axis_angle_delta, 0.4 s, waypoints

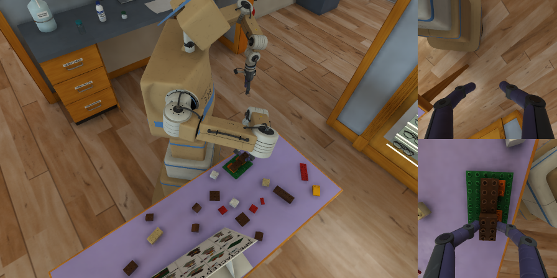R 293 -110 771, 1 0 -100, -78 62 0, 24, tips 0 -20 145, 0 21 145. L 279 344 807, 0 0 -100, -13 99 0, 43, tips 0 31 146, 0 -29 147. Base. Camera 196 -833 1861, -7 59 -80, 99 14 2

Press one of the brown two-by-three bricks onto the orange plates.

right position: -0.1 -0.1 0.1; rotation: -0.56 0.76 -0.33 0.2; gripper: 2.8; thumb: 0.0 -0.4 0.0; index: 0.0 0.3 0.0
left position: 0.0 0.0 0.0; rotation: 0.79 0.61 -0.02 0.1; gripper: 4.4; thumb: 0.0 0.0 0.0; index: 0.0 0.0 0.0
base: 0.0 0.0 0.0
